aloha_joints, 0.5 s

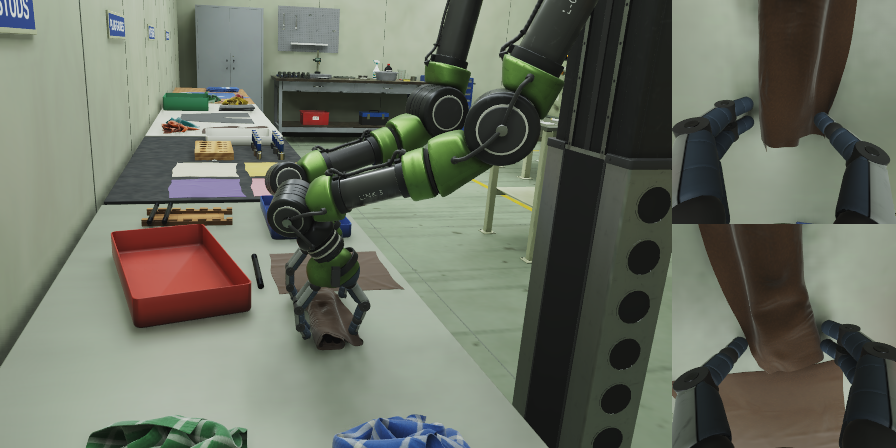R joints -7 4 69 13 -111 11, 394 -148 844, 2 9 -100, 100 -9 1, 82, tips 0 -50 146, 12 49 147, -12 49 147. L joints -26 14 56 18 -106 19, 403 13 844, 0 -8 -100, -100 9 -1, 67, tips 0 43 146, 12 -41 147, -12 -41 147. Torso joints 832. Base. Camera 609 937 1316, -21 -93 -29, -98 21 4
[-0.461, 0.247, 0.977, 0.306, -1.848, 0.329, 0.53, 0.000, 0.043, 0.146, 0.012, -0.041, 0.147, -0.012, -0.041, 0.147, -0.122, 0.070, 1.209, 0.220, -1.936, 0.187, 0.65, 0.000, -0.050, 0.146, 0.012, 0.049, 0.147, -0.012, 0.049, 0.147, 0.832, 0.000, 0.000, 0.000]

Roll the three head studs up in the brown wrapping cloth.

[-0.461, 0.254, 0.958, 0.306, -1.839, 0.325, 0.53, 0.000, 0.043, 0.146, 0.012, -0.041, 0.146, -0.012, -0.041, 0.146, -0.124, 0.082, 1.181, 0.219, -1.930, 0.189, 0.65, 0.000, -0.050, 0.146, 0.012, 0.049, 0.147, -0.012, 0.049, 0.147, 0.832, 0.000, 0.000, 0.000]
